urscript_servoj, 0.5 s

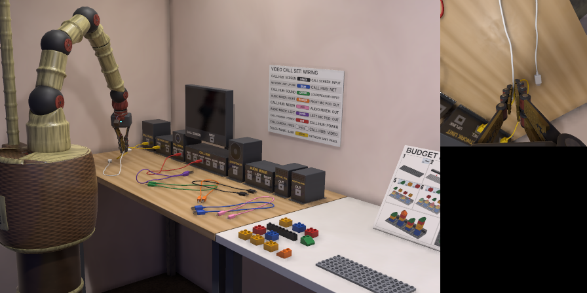R joints -28 21 33 95 9 19 -25, 550 289 872, 15 14 -98, -70 71 -1, 5. Torso joints 245. Base. Camera -859 -1937 1451, 66 72 -21, 74 -68 0
servoj([-0.4825, 0.3657, 0.5831, 1.6540, 0.1570, 0.3396, -0.4357])
rq_move(246)
set_torso([0.245])
set_base([0.000, 0.000, 0.0000])

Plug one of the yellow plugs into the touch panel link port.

servoj([-0.4881, 0.0889, 0.4663, 1.8049, -0.0443, 0.5731, 0.1401])
rq_move(254)
set_base([0.000, 0.000, 0.0001])
